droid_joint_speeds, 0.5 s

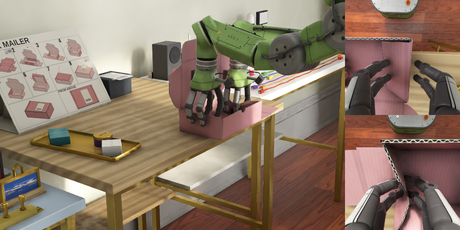R joints -14 -9 60 43 37 -112 -42, 509 -85 797, 4 2 -100, -4 100 2, 0, tips 17 -3 145, 18 9 146, -18 10 147, -18 -3 145. L joints -12 -20 70 49 41 -117 -38, 493 109 836, 7 -4 -100, -1 100 -4, 52, tips 18 33 147, 18 -35 147, -18 -33 147, -18 34 147. Torso joints 721. Base. Camera -415 1338 1316, 61 -73 -29, -77 -64 -3

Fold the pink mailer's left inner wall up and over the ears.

[0.00, 0.00, 0.00, 0.00, 0.00, 0.00, 0.00, 1.00, 0.000, 0.000, 0.000, 0.000, 0.000, 0.000, 0.000, 0.000, 0.000, 0.000, 0.000, 0.000, -0.03, 0.04, -0.08, -0.02, -0.14, 0.06, -0.02, 0.67, 0.000, -0.017, 0.000, 0.000, -0.002, 0.000, 0.000, 0.003, 0.000, 0.000, -0.017, 0.000, 0.000, 0.000, 0.000, 0.000]
